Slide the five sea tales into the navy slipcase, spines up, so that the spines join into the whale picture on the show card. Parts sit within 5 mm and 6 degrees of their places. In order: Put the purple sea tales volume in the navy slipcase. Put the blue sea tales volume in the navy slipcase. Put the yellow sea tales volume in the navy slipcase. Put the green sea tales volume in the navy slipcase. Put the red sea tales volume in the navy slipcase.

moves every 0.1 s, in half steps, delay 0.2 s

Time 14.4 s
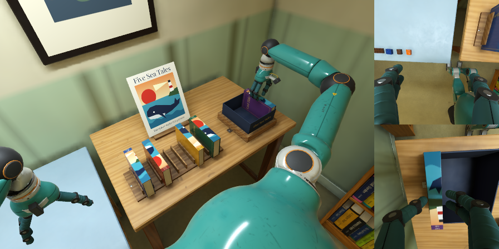C545 R575656455500600499417500444041t500470646i512528647m488528647e612604391 L407634304500600501583500555126t500575645i512426647m488426647e396600234

R413490442
R408498441e485490508
R407500439e474486514
R407500439
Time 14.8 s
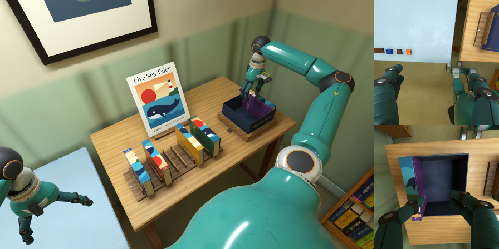C545 R556651442501600499417500444050t500466646i512533647m488533647e610602392 L407634304500600501583500555126t500575645i512426647m488426647e396600234

R407500439
R407500439
R407500439
R407500439
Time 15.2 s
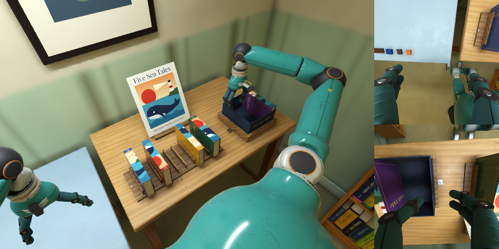C545 R538651430501600499417500444050t500466646i512533647m488533647e602601397 L407634304500600501583500555126t500575645i512426647m488426647e396600234

R407500439e440484522
R407500439
R408500438
R408500438499500502500
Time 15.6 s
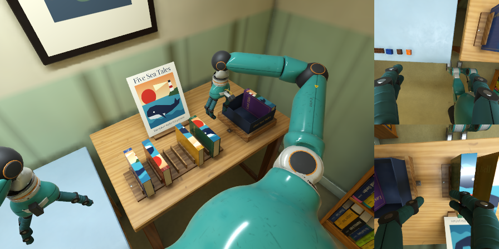C545 R518651417501600499417500444050t500466646i512533647m488533647e588598402 L407633304500600501583500555126t500575645i512426647m488426647e396600234

R407500439e417486512
R407500439e410482506
R407498439
R407500439
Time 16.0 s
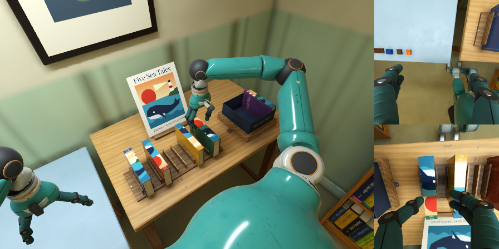C545 R498651403501600499417500444050t500466646i512533647m488533647e570595405 L407634304500600501583500555126t500575645i512426647m488426647e396600234

R407500439
R410500439e405490483
R408500438e405488475
R407500439
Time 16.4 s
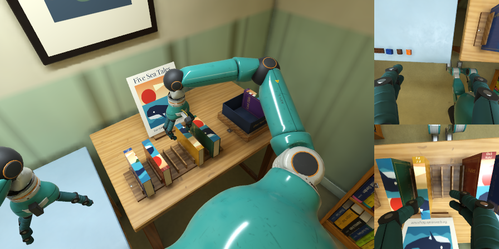C545 R478651390501600499417500444050t500466646i512533647m488533647e548594403 L407634304500600501583500555126t500575645i512426647m488426647e396600234

R408500441
R410498439
R413500442e413498450
R420500448
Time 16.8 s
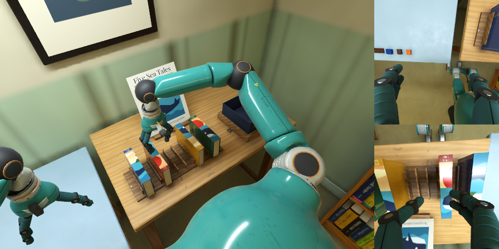C545 R455651374501600499417500444050t500466646i512533647m488533647e527594395 L407634304500600501583500555126t500575645i512426647m488426647e396600234

R441500461
R462500474
R479500487
R490500494
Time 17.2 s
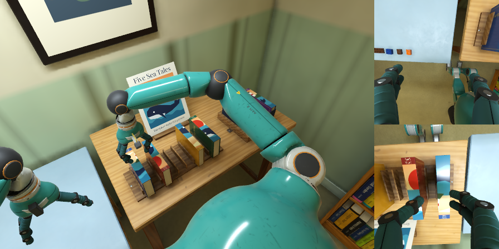C545 R443651366501600499417500444050t500466646i512533647m488533647e514594386 L407634304500600501583500555126t500575645i512426647m488426647e396600234

hold
hold
hold
R500516500t500503500i500498500m500498500
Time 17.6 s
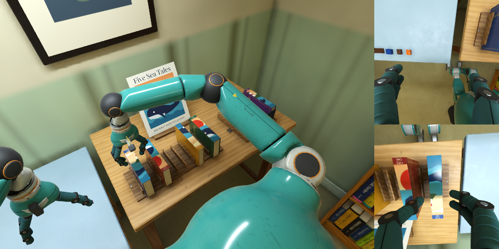C545 R440651364500600499417500444050t500466646i512533647m488533647e513595385 L407634304500600501583500555126t500575645i512426647m488426647e396600234

R500534500t500507498i500495499m500495499
R497548500t500503500i500498500m500498500
R497552500t500507498i500494499m500494499
R500544500t500504500i500496500m500496500e499514504
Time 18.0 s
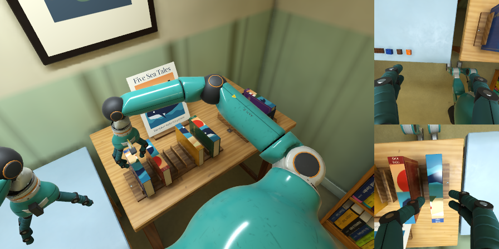C545 R440657364500600499417500444042t500471645i512530646m488530646e512598386 L407634304500600501583500555126t500575645i512426647m488426647e396600234

R500528500t500504500i500496500m500496500
R500512500t500498501i500496501m500496501
Ri500496501m500496501
Ri500496500m500496500
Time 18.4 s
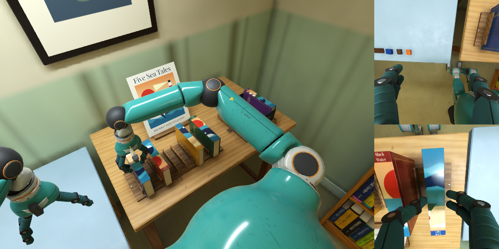C545 R440664364500600499417500444035t500473645i512526646m488526646e512600386 L407634304500600501583500555126t500575645i512426647m488426647e396600234

Ri500494500m500495500
Ri500494500m500494500
hold
Rt500501500i500499500m500499500
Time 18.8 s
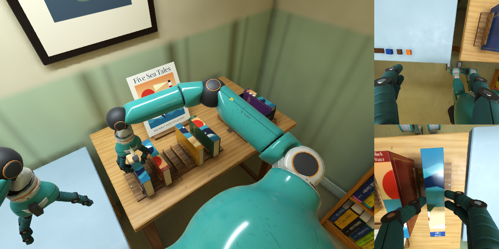C545 R440664364500600499417500444033t500471645i512521647m488521647e512600386 L407634304500600501583500555126t500575645i512426647m488426647e396600234

R500498500t500511497i500493497m500494497
R500486500t500521494i500487495m500487495
R500468500t500526490i500481492m500482492
R500438500m500482493
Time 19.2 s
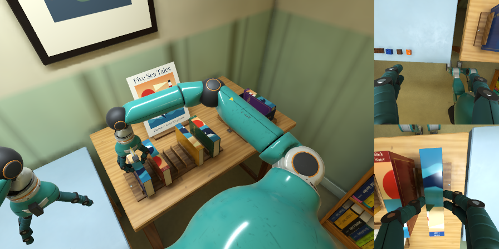C545 R440663364501600499417500444029t500473645i512519647m488519646e512600386 L407634304500600501583500555126t500575645i512426647m488426647e396600234

R500416500t500525490i500480492m500481492
R503398500m500481493e506452481
R507400504t500524491e509452481
R525418514e525460498
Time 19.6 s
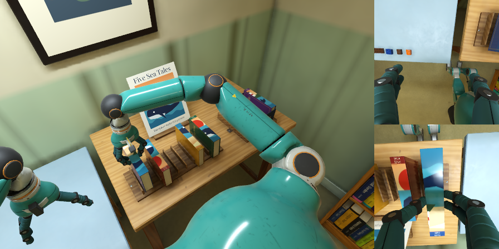C545 R440647365500600499417500444028t500474645i512519647m488519646e513593384 L407634304500600501583500555126t500575645i512426647m488426647e396600234

R546440530e542472519
R567460545501498498500e563482537
R583480554e575488545
R589492557500500494500e581494544
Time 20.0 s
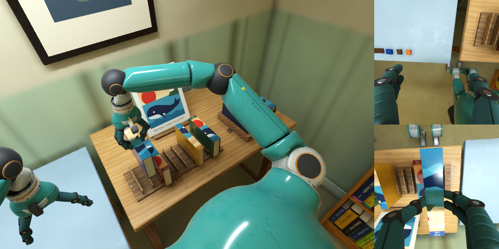C545 R449633371500600499417500444028t500474645i512519647m488519646e522586387 L407634304500600501583500555126t500575645i512426647m488426647e396600234

R589496557e579500540
R587496555500500494500e579502535
R587498558501500493500e578504529
R586498557501500493500e578504523
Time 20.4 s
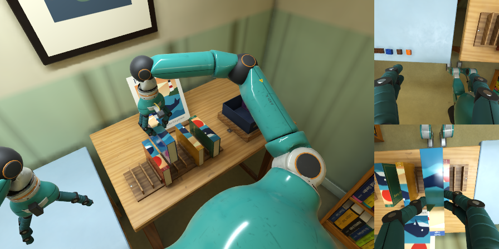C545 R469632383503600499418502444028t500474645i512519647m488519646e540586397 L407634304500600501583500555126t500575645i512426647m488426647e396600234

R589498557500500494500e578508521
R589498557500500494500e579510516
R586496557501500493500e576510511
R586498557e573508505
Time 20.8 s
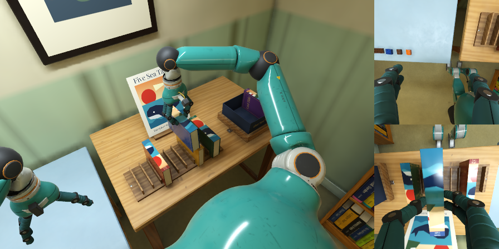C545 R488633396507600499418505443028t500474645i512519647m488519646e557588402 L407634304500600501583500555126t500575645i512426647m488426647e396600234

R587498555500500494500e572510503
R589498557501500493500e569512500
R586498557501500493500e565512496
R587498555e562512493
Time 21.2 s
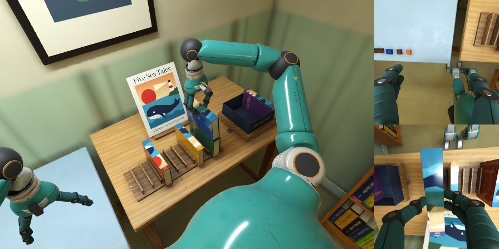C545 R507632409511599500418509443028t500474645i512519647m488519646e574590402 L407633304500600501583500555126t500575645i512426647m488426647e396600234

R587496555500500494500e559512491
R589496557501498493500e555512489
R587498558501500493500e550512488
R586498557501500496500e547508486
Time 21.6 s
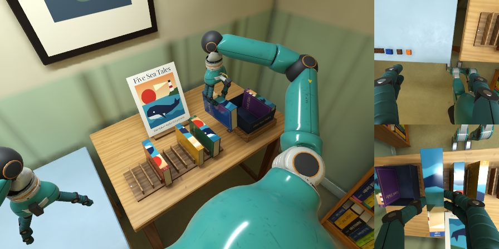C545 R526632421515599500419512443028t500474645i512519647m488519646e587593401 L407634304500600501583500555126t500575645i512426647m488426647e396600234

R587498555502500494500
R587496555501500493500
R586496554501500493500
R581498553
